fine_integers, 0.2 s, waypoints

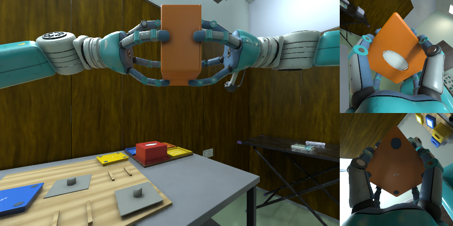R 451 -52 370, 1 100 -1, -100 1 0, 114, tips 0 -64 124, 61 0 125, 0 64 124, -62 0 125. L 451 13 370, 1 -100 0, 0 0 100, 110, tips 0 62 125, 64 0 124, 0 -62 124, -64 0 124. Base. Head 0 0. Camera 168 0 242, 100 0 0, 0 -100 0
45141,-5201,36957,-12088,12148,11979,11433,0,-6385,12429,6118,0,12478,0,6388,12437,-6236,0,12464,45132,1345,36996,15662,27,60,11028,0,6216,12463,6360,0,12416,0,-6152,12423,-6377,0,12376,0,0,0,11,16

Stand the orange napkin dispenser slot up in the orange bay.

45099,-5171,36998,-12084,12134,11989,10270,0,-6485,12429,6218,0,12478,0,6488,12437,-6336,0,12464,45115,1320,36998,15675,21,57,9564,0,2308,12219,333,0,11374,0,-346,11325,-248,0,11257,-4,2,-4,16,21
